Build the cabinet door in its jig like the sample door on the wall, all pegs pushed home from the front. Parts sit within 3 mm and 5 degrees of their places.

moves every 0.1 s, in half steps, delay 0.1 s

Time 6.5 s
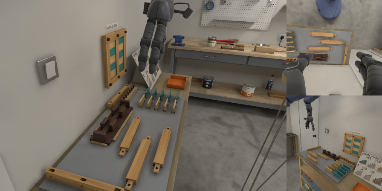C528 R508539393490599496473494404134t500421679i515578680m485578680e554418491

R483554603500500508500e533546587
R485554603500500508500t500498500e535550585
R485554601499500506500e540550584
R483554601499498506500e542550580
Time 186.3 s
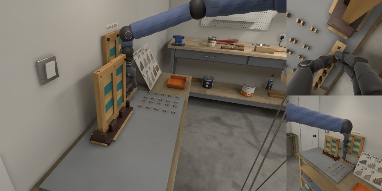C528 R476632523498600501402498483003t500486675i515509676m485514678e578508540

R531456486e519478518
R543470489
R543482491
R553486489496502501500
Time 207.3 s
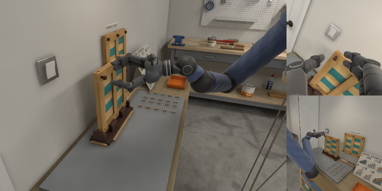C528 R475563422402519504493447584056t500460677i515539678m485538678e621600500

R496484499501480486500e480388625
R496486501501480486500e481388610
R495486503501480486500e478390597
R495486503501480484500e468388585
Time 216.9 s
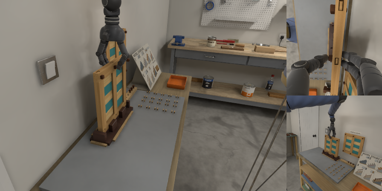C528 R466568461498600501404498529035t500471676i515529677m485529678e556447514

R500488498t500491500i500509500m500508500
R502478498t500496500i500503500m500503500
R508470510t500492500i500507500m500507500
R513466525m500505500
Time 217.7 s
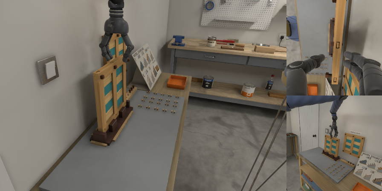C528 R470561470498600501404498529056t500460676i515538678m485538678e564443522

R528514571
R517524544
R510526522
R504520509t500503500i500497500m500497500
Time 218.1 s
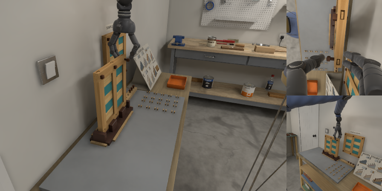C528 R477565489498600500404498529056t500460676i515539678m485539678e573445531

R502508502t500511500i500489500m500488500
R500500500t500512500m500488500
R500496500t500511500i500489500m500489500
R498496500t500503499i500498500m500497499
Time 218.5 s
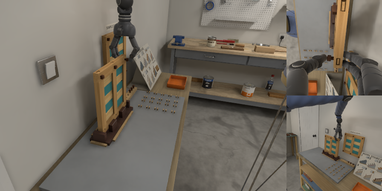C528 R477568491498600501404498529040t500468676i515531678m485530678e573447532

Rt500506498i500496499m500495498
R498496498t500511496i500493498m500492497
R496496497t500512496i500491497m500490497
Rt500513496i500490497m500489497
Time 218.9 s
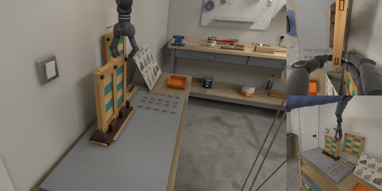C528 R476568492498600501404498529032t500473676i515527677m485527678e573447532

R500496498
R500496498
hold
hold
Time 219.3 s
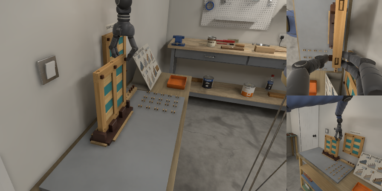C528 R476568492498600501404498529031t500473675i515527677m485526677e572447532

hold
hold
hold
hold
hold
hold
hold
hold
Ri500490497
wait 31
Rt500511497m500490498
Rt500505499i500496499m500496499
Rt500499500i500501500m500501500
Rt500499500i500502500m500502500
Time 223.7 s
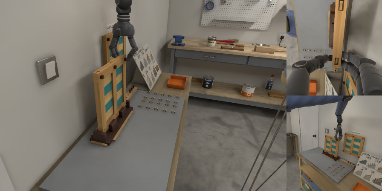C528 R476568492498600501404498529031t500473676i515527677m485526678e572447532

hold
hold
Rt500499500i500501500m500501500
R503490496t500493500i500506500m500506500
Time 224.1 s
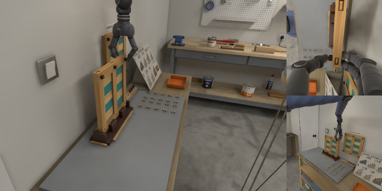C528 R476568492498600501404498529035t500471676i515529677m485529678e572447532

R503482496t500491500m500506500
R502468498t500494500m500505500
R502452502502498500500t500501501i500499501m500498500e503478495
R508446522502494498500t500511501i500490501m500489500e511470498
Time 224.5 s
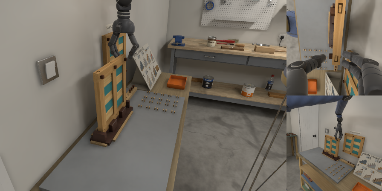C528 R476563492498600501404498529048t500463676i515534677m485534678e573446532

R515454544502490498500t500511500i500489500m500488500e521478508
R521486566504484499500t500505500i500497500m500497500e525492517
R526522579507476497500t500505498i500496499m500496499e522510521
R528558573507474497500t500505500i500495500m500496500e514528521
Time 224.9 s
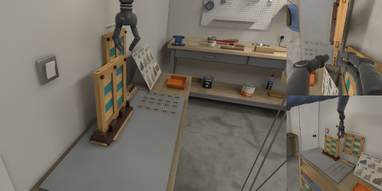C528 R479558503499600503402498519030t500473677i515526678m485525678e578440534

R527588559507476497500t500505499i500496499m500496499e506540520
R524604544507480497500t500499500i500500501m500500501e495552515
R521608535504482499500t500501500i500498500m500499500e493558515
R519610535504484499500t500506499i500495499m500495499e493560513
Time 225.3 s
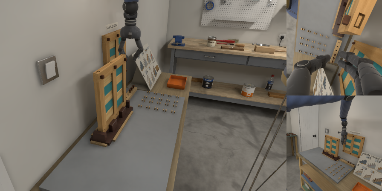C528 R484578516500600507400500502023t500477676i515523678m485522678e580447538

R520608539504486499500t500499501i500499500m500499500e492562511
R518608543504486501500t500503499i500496499m500496499e490562508
R517608546504488501500t500498501i500501501m500501501e489564506
R514606550504490501500e487568503
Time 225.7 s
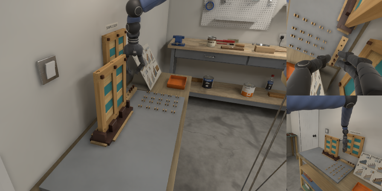C528 R487602526500600510400501491017t500479676i515519677m485519677e579459540

R512602551504490501500e487566501
R502588549502490500500e489576502
R488574540502492500500e495590505
R480552528e494586501
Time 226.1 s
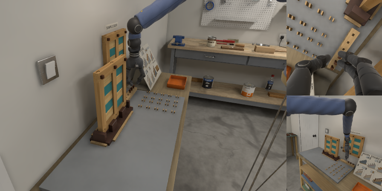C528 R488624537501599511401503484019t500478677i515520678m485520678e577473541

R479526514e493564496
R485506503e491538496
Re495520497
hold
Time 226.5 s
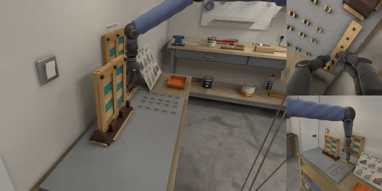C528 R484630541501599511402503483019t500478677i515520678m485520678e576486541

hold
hold
hold
hold
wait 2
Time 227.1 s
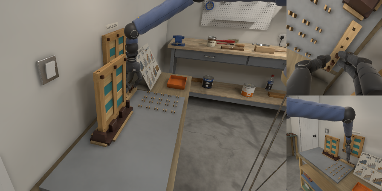C528 R484630541500599512402502483019t500478677i515520678m485520678e576486541

R502498498
R498500498
R494504499
R490510500
R490516500502500502500
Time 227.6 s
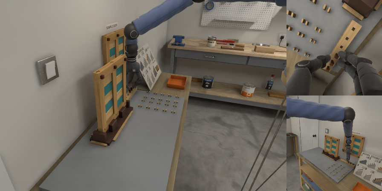C528 R484630541500599512402502483019t500478677i515520678m485520678e575487541

R492520500
R498522500t500504500i500495500m500495500
R500520498t500505500
R503514496t500505500i500494500m500494500
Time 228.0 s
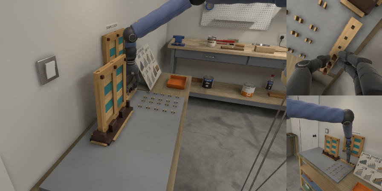C528 R482635541500599512402502483018t500479677i515520678m485519678e574490539

R501504496t500501500i500499500m500499500
Rt500503499i500497499m500497499
Rt500506498i500495498m500495498
Rt500508497i500493498m500493498
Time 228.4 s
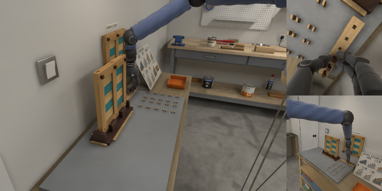C528 R482638541499599512402502483009t500483676i515515678m485515678e573492539

hold
Rm500493498
R502494498m500492497
R502484498t500504499
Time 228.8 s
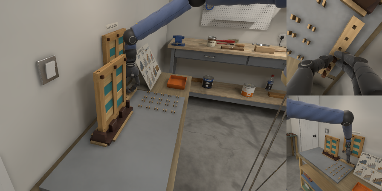C528 R481638541499599512402502483003t500486676i515508676m485515678e573492539

R502472498m500493498
R501458496i500501500e494480499
R505448497t500504499m500494498
R520448492t500503499m500495498
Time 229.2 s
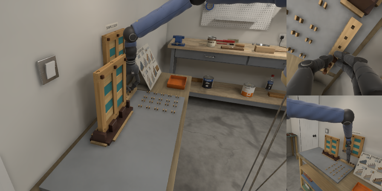C528 R482634541499599512402501483003t500486676i515508676m485514678e574489540

R537458489t500502499i500502501
R543474489m500496498
R545484491
R557490483496502501500t500502499
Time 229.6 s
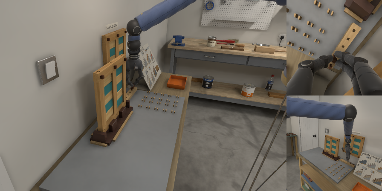C528 R488625540499599513402501483004t500485676i515510677m485514678e581483545

R568490477492504509500m500495498
R554492468482508519500t500503499e604530560
R531494459474510527500i500499499m500494498
R513500450466514534500t500504498
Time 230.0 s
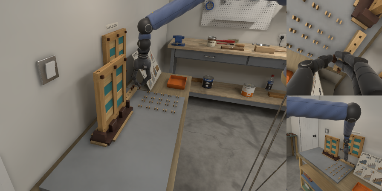C528 R499623535492600506401493486005t500485676i515510677m485514678e598484555

R498502440463516539500
R494504433461520539500
R493502425459522538500t500505499i500499500m500493498e593552524
R493502417459524538500e580550517
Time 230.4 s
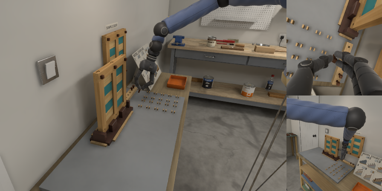C528 R500624522467593485406467503004t500485676i515509676m485514678e621493564

R492504411462526537500t500506498i500498500m500492497
R492508400464530533500t500505498i500499500m500493497
R491506396464536533500t500503499i500500501m500494498e529566496
R490508390467538532500t500502499i500502500e511576488
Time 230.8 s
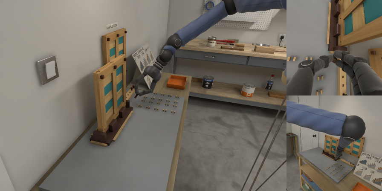C528 R497625503441575472420449532002t500486676i515508676m485514678e634504566

R488508389469540532500t500501500i500502501m500495499e494586480
R490508392473544531500i500502501m500496499e479600471
R492508400479546532500i500502501e467614461
R494508413483542531500t500501499e460624449
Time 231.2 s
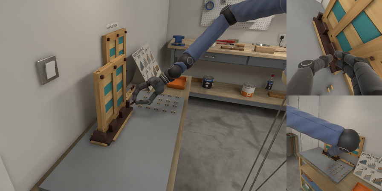C528 R494626481419554478446445564005t500485677i515510677m485514679e633521562

R494508423488540530500e456632436
R494508431490540529500t500501500i500501500m500497499e453640421
R497508438494540529500e450648406
R496508442496540530500t500503499m500496498e452650390
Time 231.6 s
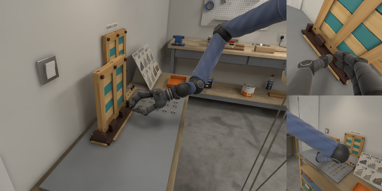C528 R491627465406535500479445581006t500484677i515511678m485514679e624546550

R493510447496538528500e452646376
R488512450498538528500t500502499m500497499e456636366
R479518465499530522500e474614382
R467524483501522515500t500502499i500499500m500496499e494582411
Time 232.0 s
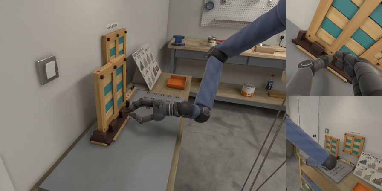C528 R489628455404518523511447584006t500485677i515512678m485514678e614575526

R466522497500512508500e506552444
R473516501e508528471
R485508501e506512489
hold
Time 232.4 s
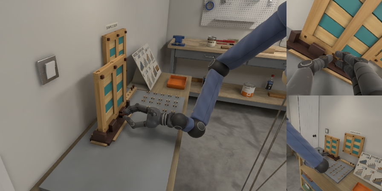C528 R482633454406511533523449583005t500484676i515511678m485514678e614587513

R501498496
R501498496
hold
R500498498
R498498500498500498500e514506501
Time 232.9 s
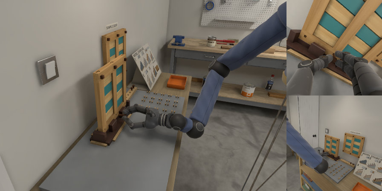C528 R481634454406511533523449583005t500484676i515511678m485514678e614588513

R494498501497500495500e520508502
R494498501495500495500e518504504
R492498500495500495500e509500506
R489498502497500495500
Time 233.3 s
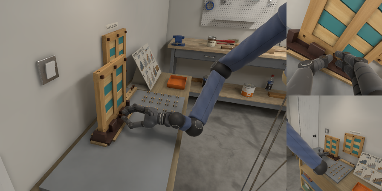C528 R480634455407515533522450584005t500484676i515511678m485514678e617589513

R485498503498500498500
R483498505
R485498503
R487498501
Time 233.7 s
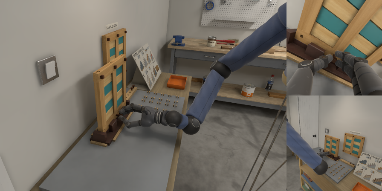C528 R476634456407517533521451585005t500484676i515511678m485514678e617589513

hold
R498498498
R500496498
hold
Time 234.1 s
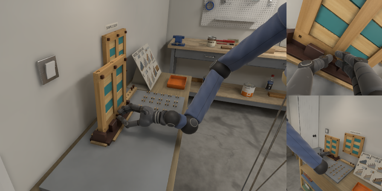C528 R475634457407517533521451585005t500484676i515511678m485514678e616589513

Rm500497499
Rt500501500m500499500
Rt500499500m500501500
Rt500498500i500502500m500502500
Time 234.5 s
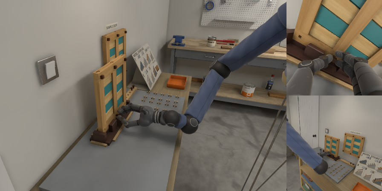C528 R475634457407517533521451585006t500484677i515511678m485514679e616588513

Rt500497500i500504500m500503500
Rt500496500i500505500m500504500
Ri500506500m500504500
hold
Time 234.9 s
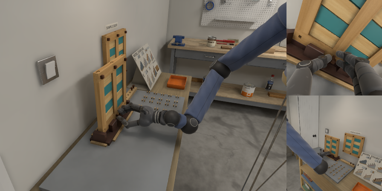C528 R475634457407517533521451585013t500480677i515515677m485518679e616588513

Ri500504501
hold
Rm500500499
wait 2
R503490496
R503482496
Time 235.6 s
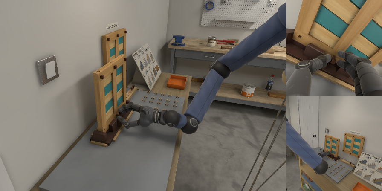C528 R475634457407517533521451585017t500479677i515519678m485519678e616588513

R509484496
R518488493e505494507
R522494492e505496505
R520498494
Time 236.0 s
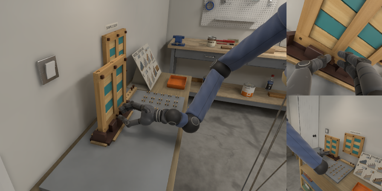C528 R477632456407517532520451585017t500479677i515519678m485520678e617588514

hold
R505498497
hold
hold
R501498494487502503500
